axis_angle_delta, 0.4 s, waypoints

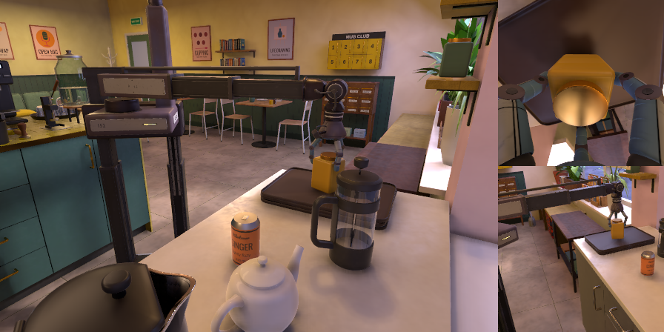R 477 798 135, -1 0 -100, -100 -4 1, 85, tips 0 -54 147, 47 28 147, -37 22 146. Camera 1428 404 464, -94 11 -33, 12 99 -1

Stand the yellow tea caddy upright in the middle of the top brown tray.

position: 0.0 -0.1 -0.8; rotation: -0.26 -0.95 0.16 0.8; gripper: 7.1; thumb: 0.0 0.8 -0.1; index: -0.9 -0.7 -0.1; middle: 0.9 -0.5 -0.2
